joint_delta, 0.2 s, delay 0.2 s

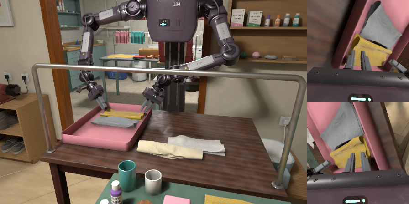R joints 17 80 -75 89 -15 27 119, 329 -359 52, 25 59 -77, -31 -70 -64, 14. L joints 37 23 -95 94 -18 -36 144, 326 -113 53, 22 -51 -83, 34 -76 56, 14. Torso joints 891. Base. Camera 1380 200 510, -91 -22 -35, -24 97 0

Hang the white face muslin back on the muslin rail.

R496554506540504514511500 L515540507570472477527500 B500500500
